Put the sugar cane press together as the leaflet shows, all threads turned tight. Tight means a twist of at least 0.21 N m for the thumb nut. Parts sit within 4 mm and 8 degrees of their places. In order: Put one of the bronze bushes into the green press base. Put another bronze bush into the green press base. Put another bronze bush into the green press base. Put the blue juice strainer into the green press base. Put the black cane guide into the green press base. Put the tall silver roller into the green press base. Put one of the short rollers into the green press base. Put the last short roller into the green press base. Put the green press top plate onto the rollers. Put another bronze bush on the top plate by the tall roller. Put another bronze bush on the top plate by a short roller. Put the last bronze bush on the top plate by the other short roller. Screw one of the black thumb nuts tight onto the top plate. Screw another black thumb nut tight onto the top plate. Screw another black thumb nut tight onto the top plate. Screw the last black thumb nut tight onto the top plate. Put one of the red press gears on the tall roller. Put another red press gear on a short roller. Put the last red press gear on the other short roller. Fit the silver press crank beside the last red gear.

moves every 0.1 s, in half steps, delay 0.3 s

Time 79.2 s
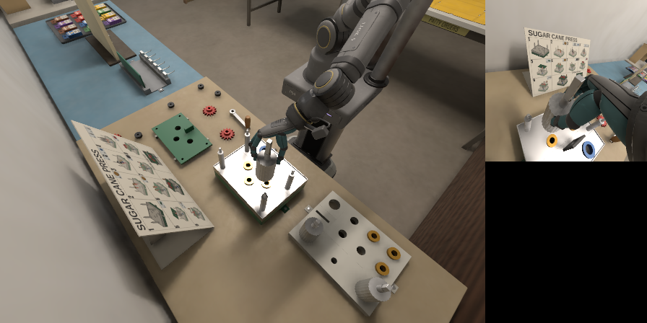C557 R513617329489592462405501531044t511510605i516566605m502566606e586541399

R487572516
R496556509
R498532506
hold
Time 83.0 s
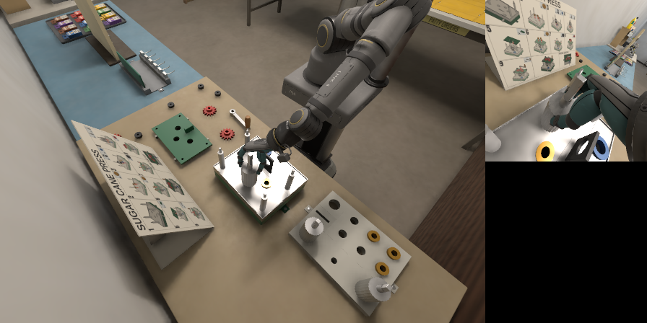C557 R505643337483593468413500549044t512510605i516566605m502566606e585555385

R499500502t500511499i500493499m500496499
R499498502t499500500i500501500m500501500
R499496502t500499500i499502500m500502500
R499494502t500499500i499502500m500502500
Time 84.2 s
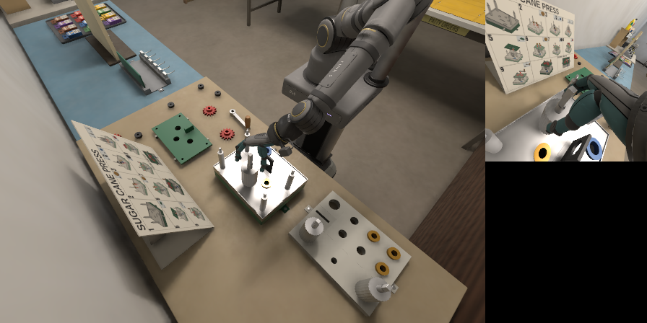C557 R505635337483593468413501549071t512497604i517582606m503580606e585552387

R569458431516460493500i500501499
R589498409522448494500
R602528397526442493500t500501500
R608550393528438496500
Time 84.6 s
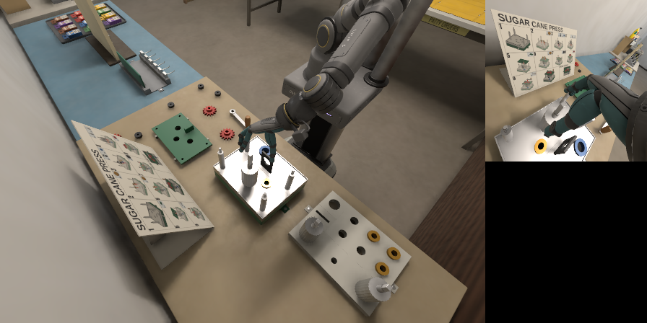C557 R510618332488595470408501540075t512494604i518580607m504584606e584544395

R611564392527438498500
R610574394524438499500
R604580398523442501500
R592586412521448502500
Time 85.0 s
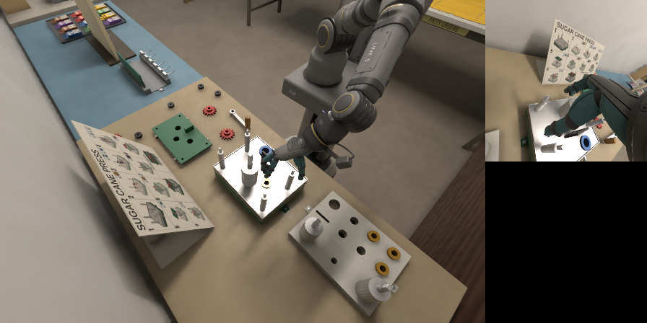C557 R527623316498599483400500508074t513495604i517580607m504584606e585547392

R574586429516458502500
R546576456510472502500
R524558478
R507534492
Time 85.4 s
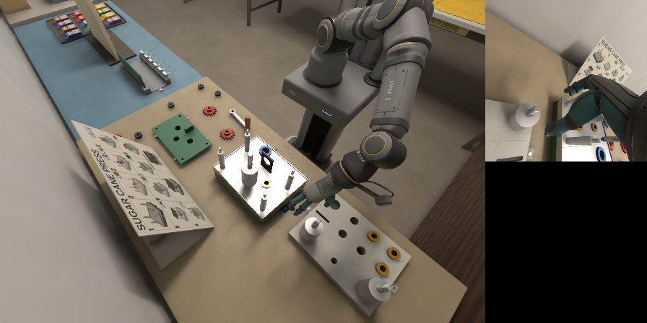C557 R545636300501600497403500476074t513495604i517580607m504584606e587558383

R501516498
hold
hold
hold
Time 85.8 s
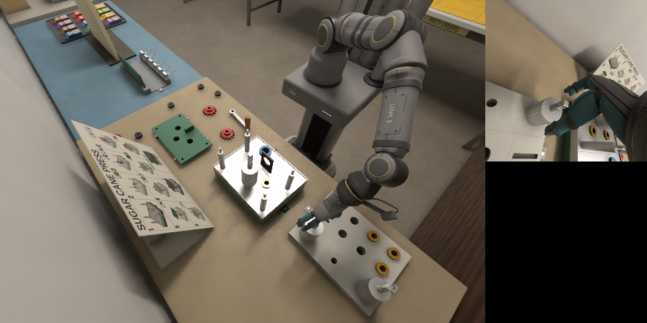C557 R549645296500600500406500467074t513495604i517580607m504584606e587567378

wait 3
R497500501
hold
hold
R498510499t500506500i500502498m500496499
R498520499i500502498
R498534499t500506500i500503498m500495499
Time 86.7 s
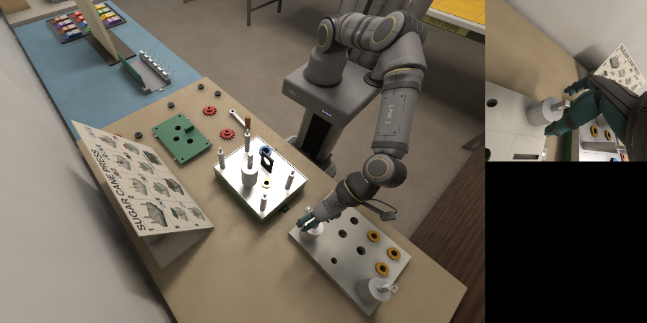C557 R549646296500600500406500467074t513495604i517580607m504584606e587567378

R498538499t500506500m500494500
R497538501t500506500m500494500
R497530501t500506500m500494500
R497520501t500505500i501508498m500495500
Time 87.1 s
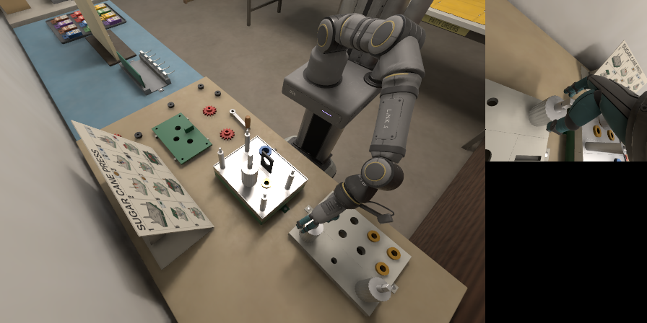C557 R549650296500600500406500467065t513502604i517579607m504579605e587569377

R497510501t500505500m500495501
Rt500505500m500495500
R497502501t500499500m500495500
Rt500499500i500501500m500495500
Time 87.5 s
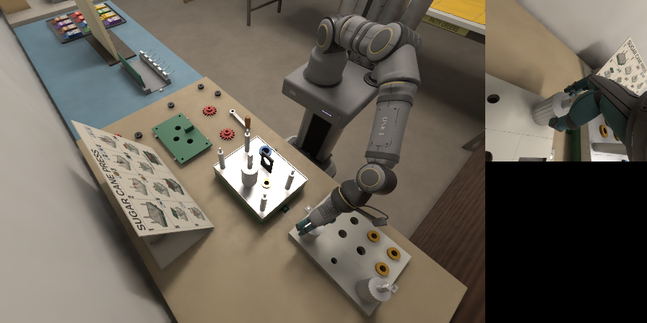C557 R549654295500600500406500467057t513508604i518583606m504572605e587572376

Rt500508500i499496501m500498500
Rt501525496i499485503m500495499
Rt503538490i499476503m500490498
Rt503539488i499478501m500487497
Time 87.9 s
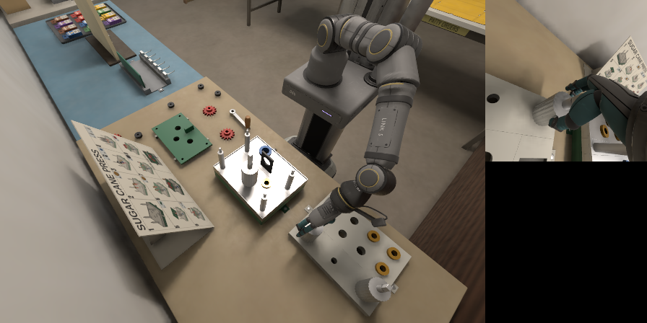C557 R549655295500600500406500467057t513508604i518587605m504568605e587573376

Rt503537487i500484499m500483496
Rt503538486i500485499
Ri500486499m501485496
Rt503539486i499487499
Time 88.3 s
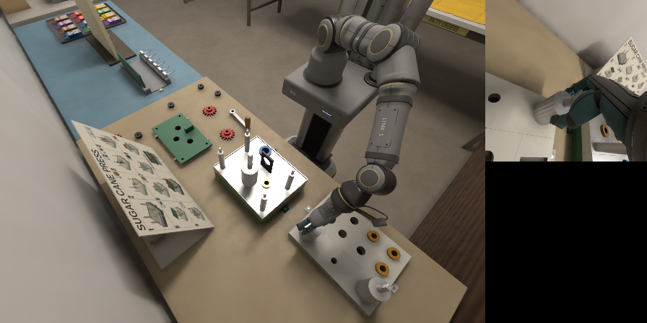C557 R549655295500600500406500467045t513512605i517572608m503568605e587573376

hold
R497496501
R497492501
R497484501
R497476501
R497464501
R498452499
R498440499
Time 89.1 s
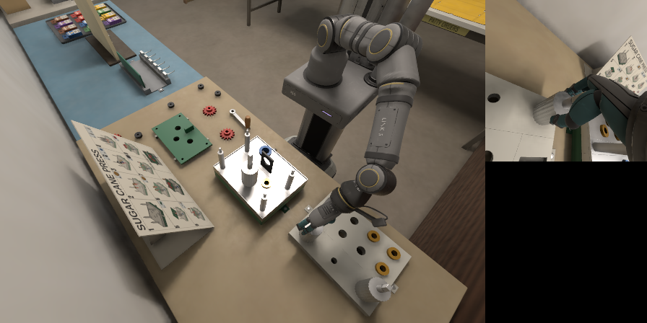C557 R549655296501600501406501467045t513512605i517571608m503568605e587572376

R496424498499498502500
R488416493499492502500
R476414484500482500500
R457416472500468500500
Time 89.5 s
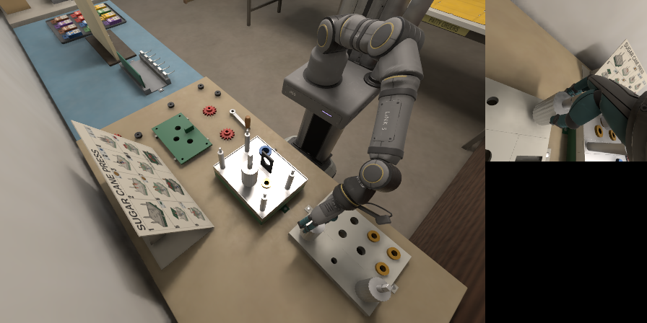C557 R549649295501600500406501467045t513512605i517571608m503568605e587570377

R440414462498454499500
R426412465498438499500
R415408476498426499500
R412406499498416499500
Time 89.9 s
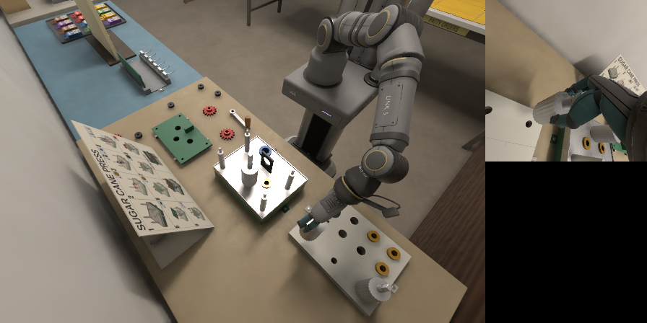C557 R544636292500600501410501456045t513512605i517571608m503568605e584564379

R417408524498412499500
R427412557498410499500
R442418589498410499500
R457426616497412501500
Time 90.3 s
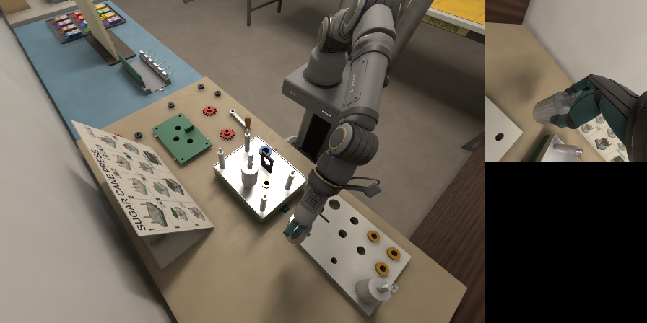C557 R531624288501600501436501423045t513512605i517571608m503568605e570558382

R470438637497416501500
R482458644498424499500
R492482641499434497500
R498508627499446497500
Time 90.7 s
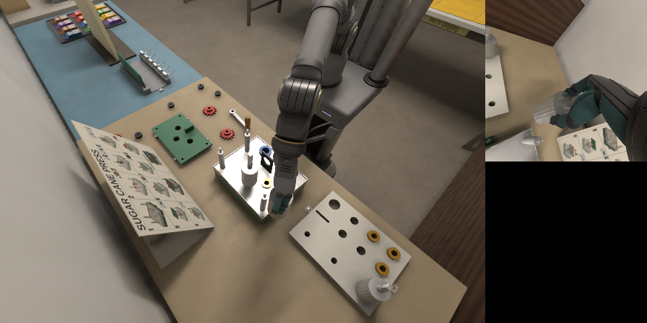C557 R520612302500600501481501402045t513512605i517571608m503568605e552547397

R503532605499458497500
R505560578501470498500
R506586554501480498500
R506598533501488498500
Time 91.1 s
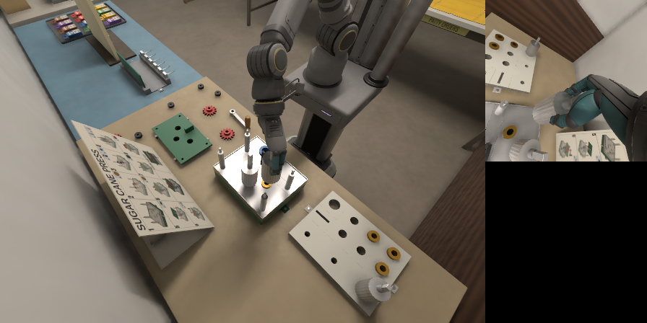C557 R518611325499600500517500401045t513512605i517571608m503568605e545540415

R505596519
R503578510
R502552505
R501528503
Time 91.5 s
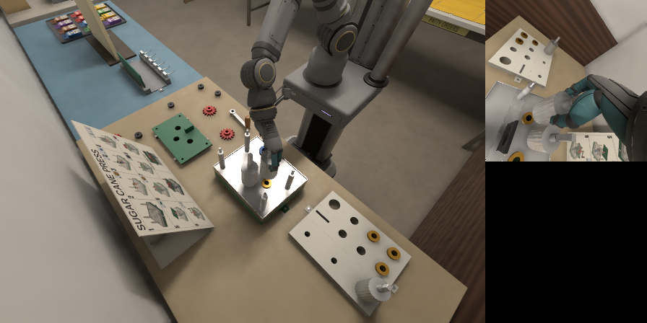C557 R518626333500600500528500404045t513512605i517571608m503568605e541542420

hold
hold
hold
hold
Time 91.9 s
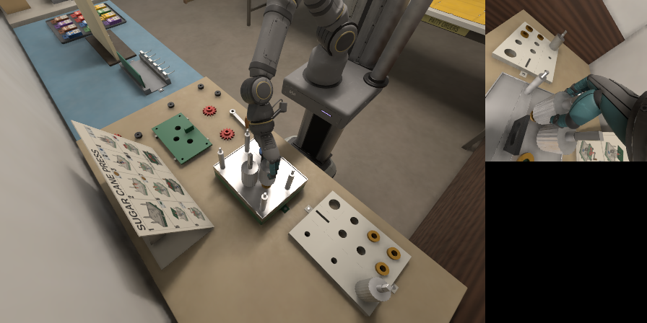C557 R518636334500600500529500404045t513512605i517571608m503568605e535546418

R499492502
R496496500
R496498500
R497498501
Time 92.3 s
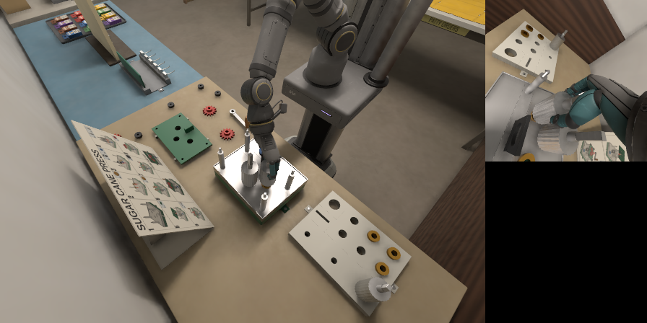C557 R519636334500600500529500404045t513512605i517570608m503568605e535546418

R499500502
R501500503
R501500503
hold
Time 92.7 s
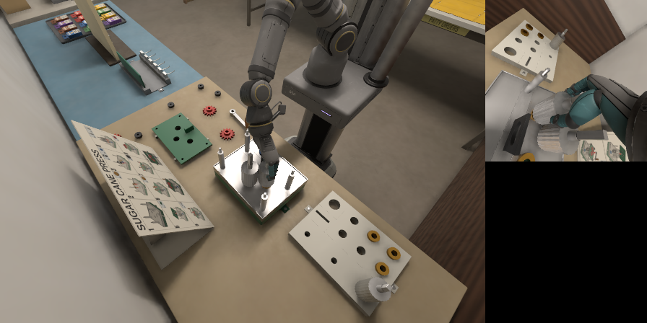C557 R518638334500600500529500404045t513512605i517570608m503568605e534547418

hold
hold
R501492503
R503488503
R504488502
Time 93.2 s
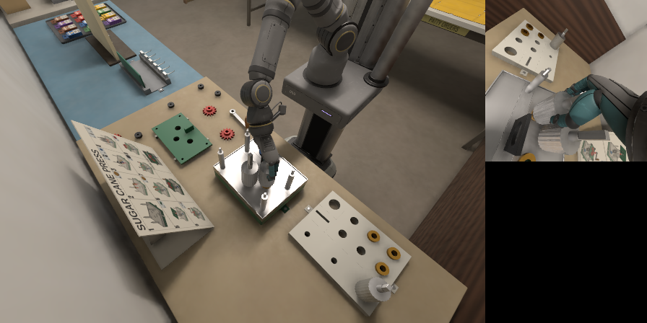C557 R518638334500600500529500404045t513512605i517570608m503568605e534547418

R503488499
R501488498
R497488497
R496490498
R496490500
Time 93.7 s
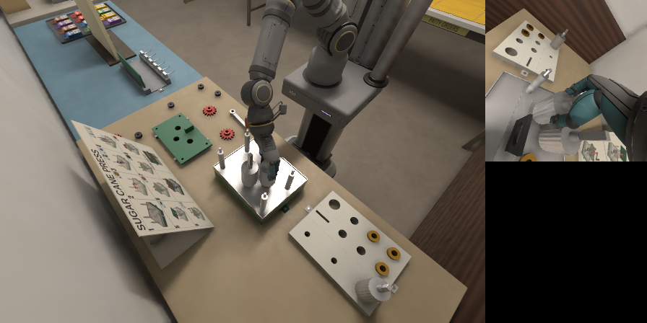C557 R519638334500600500529500404045t513512605i517570608m503568605e534547418

R495490502
hold
R496492505
R498492506
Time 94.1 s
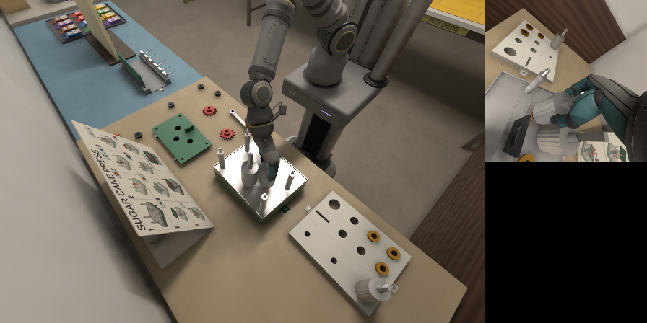C557 R518638333500600500529500404045t513512605i517570608m503568605e534547418

R501492507
Rt502539486i499488499m501485496
R504490506
R505490504
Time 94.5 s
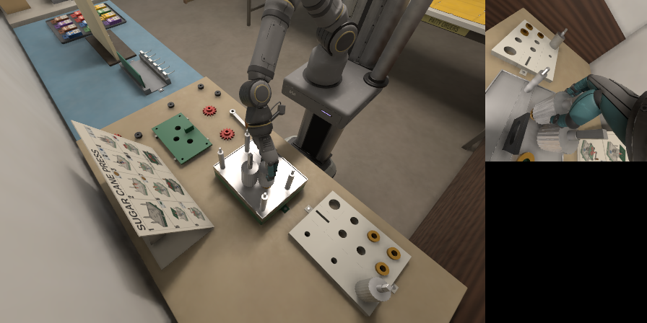C557 R517638334500600500529500404045t513512605i517570608m503568605e534547418

R506490502
R504492500
R501496498
R498498499
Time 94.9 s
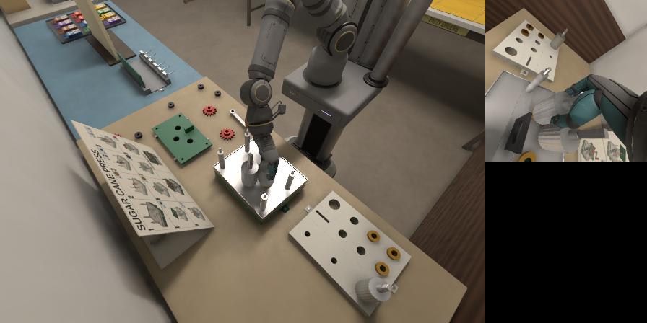C557 R518638334500600500529500404045t512512605i517571608m503568605e534547418

R496498500
R497494501
hold
hold
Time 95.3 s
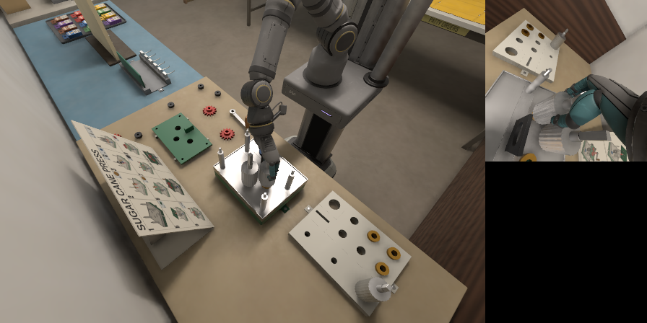C557 R518638334500600500529500404045t512512605i517571608m503568605e534547418

hold
hold
R501490503
hold
hold
R502490501
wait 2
R504494502500502504500
R506500500501504507500
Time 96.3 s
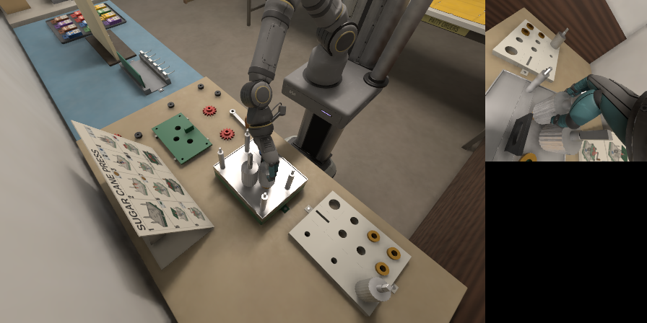C557 R518639334500600500529500404045t512512605i517571608m503568605e534548418

R506506500501504507500
R504510502
R501508503
R501508503
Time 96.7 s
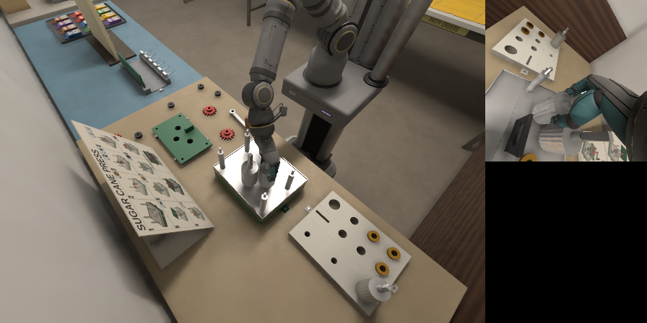C557 R519639334498600500528501404045t512512605i517571608m503568605e534547417

hold
R499498502t504539486i499487499
R499496502
hold
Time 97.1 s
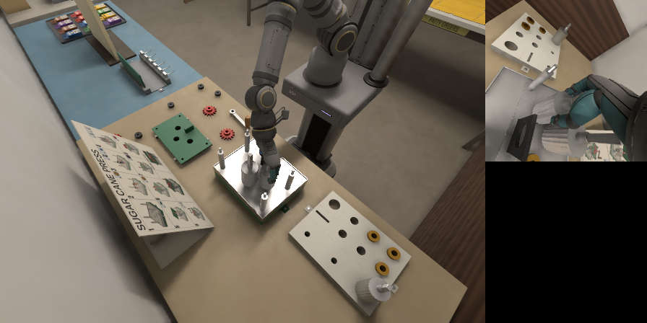C557 R519642334496600501527502404045t512512605i517571608m503568605e534548416

hold
R499500502t503530492i499491500m501489498
R499498502t501511498i500497500m500496499
R499496502t500499500i500501500m500501500
R499494502i500502500
Rt500499500m500502500
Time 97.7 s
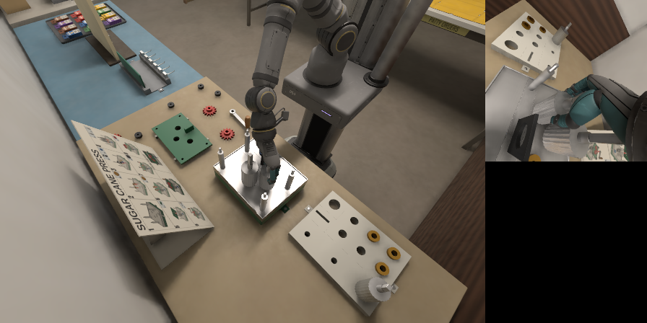C557 R519643334496600501527502404045t512512605i517571608m504568605e534548416

R500492500t500499500m500502500
R500480500t500494500i500504500m500507500
R500462500t500486499i500510498m500512500
R501432498t500486499i500512497m500512499
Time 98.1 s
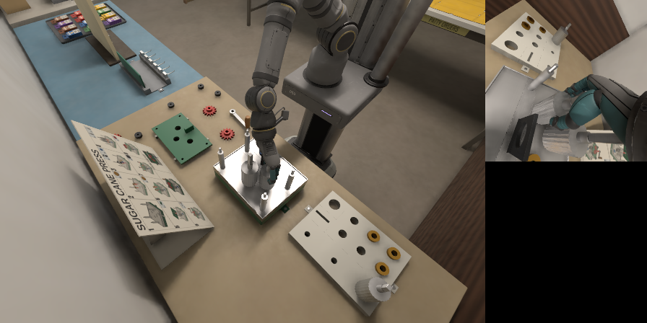C557 R519642334496600501527501404050t512509605i517573608m503570606e534548416

R505408493i501512497
R518408477500496500500t500497500m500503500
R535426456500492500500i500506498
R558464426499488497500i500504499
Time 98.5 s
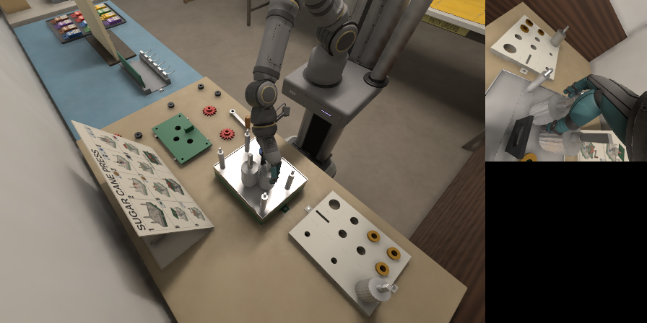C557 R519637334496600501527502404070t512498604i517580607m503581606e536546417

R573498405499486497500
R578530398499486497500
R570548408499486497500
R547552437
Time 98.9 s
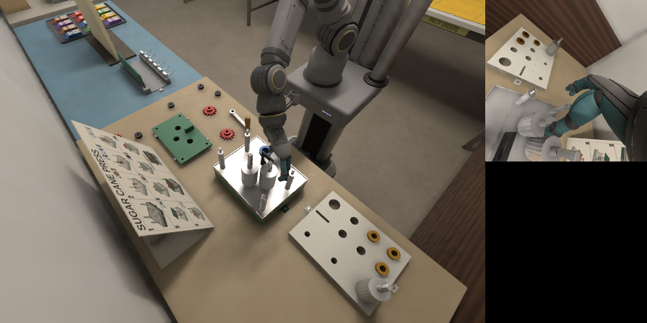C557 R524624328497600500530501405078t512495604i518587605m503584605e542542416

R526546467
R509530489500498500500i500498501
Ri500497501
Ri500496501
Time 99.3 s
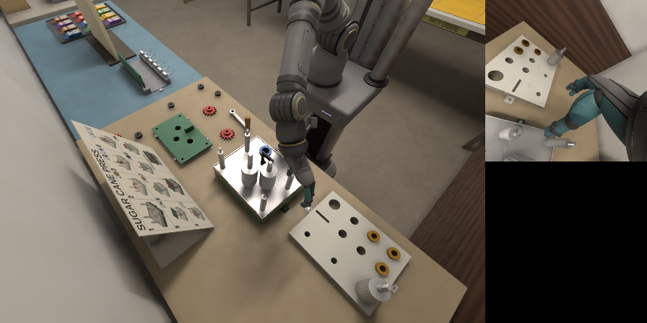C557 R536630312498600500537501407079t512495604i518589604m503584605e541549404

Ri500496501
hold
Ri500501499
hold
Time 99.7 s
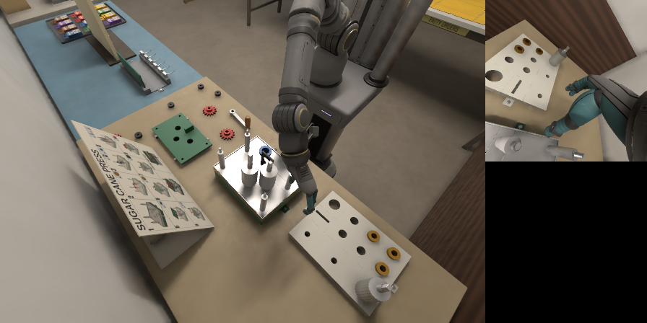C557 R537634311498600500538501408077t512495604i518585606m503584605e541551402

hold
R497500501
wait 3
B500501500
B500508500
B501522500
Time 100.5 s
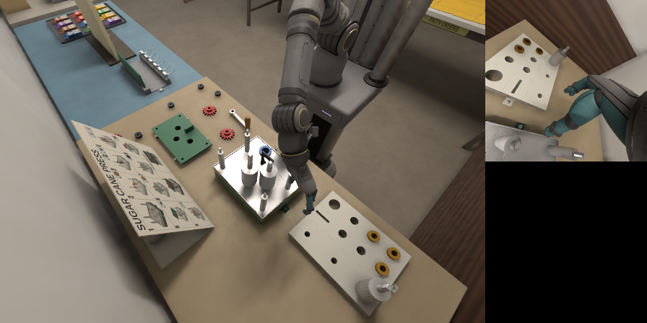C557 R537635311498600500538501408075t512495604i517580607m503584605e540551402

B502538500
B503550500
B503558500
B503560500
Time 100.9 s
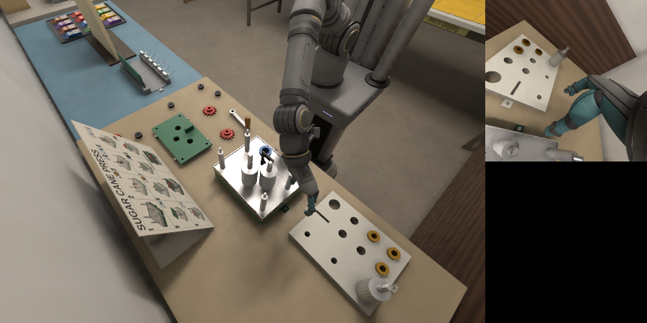C557 R539634309499600500538500408075t512495604i517580607m503584605e543551399

B503556500
B503547500
B502534500
B501519500
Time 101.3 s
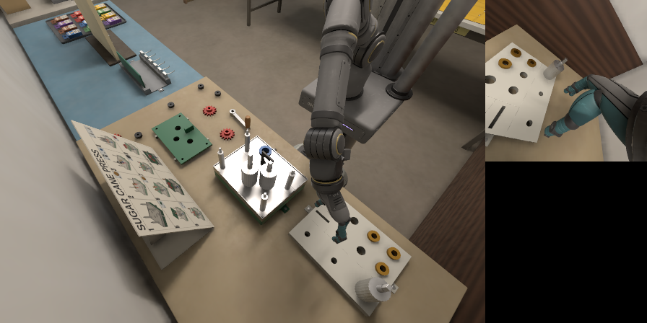C557 R554635291498600500538501408075t512495604i517580607m503584605e558551382

hold
hold
hold
hold
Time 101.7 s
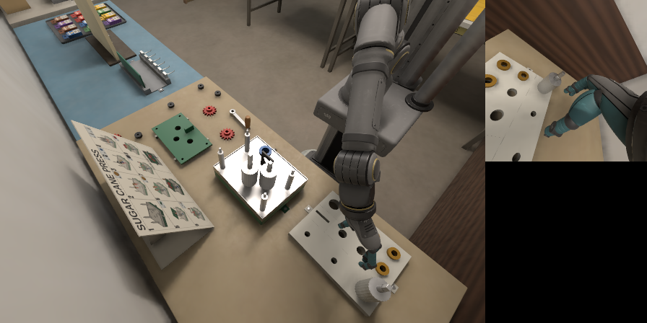C557 R565635279498600500538501408075t512495604i517580607m503584605e568551371

hold
hold
R500498500
R506498491500498500500
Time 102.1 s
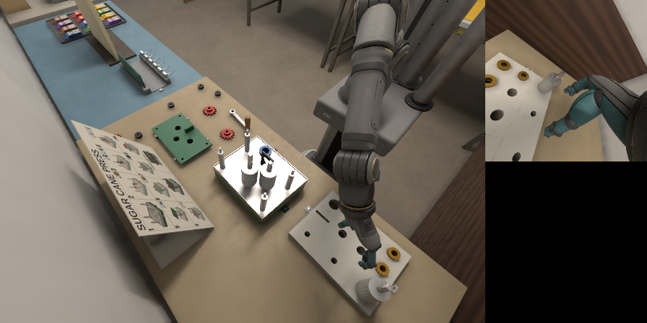C557 R564635280498600500538501408075t512495604i517580607m503584605e568551371

R517498479500496500500
R534498453501492498500
R552498431499490497500
R567504409499486497500
R574514403499486497500
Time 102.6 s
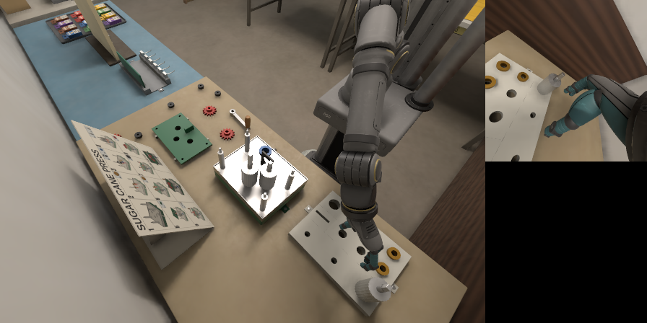C557 R565634279498600500539501408075t512495604i517580607m503584605e568552370

R564534418501486498500
R545552443
R525556471498494499500
R510548487
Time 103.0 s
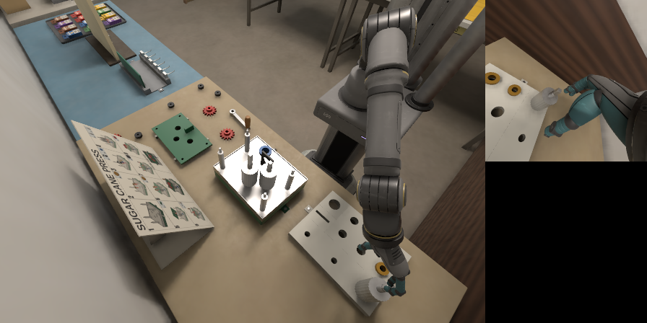C557 R575635265500600500545500411075t512495604i517580607m503584605e572560360

R502528496
hold
R499502502
hold
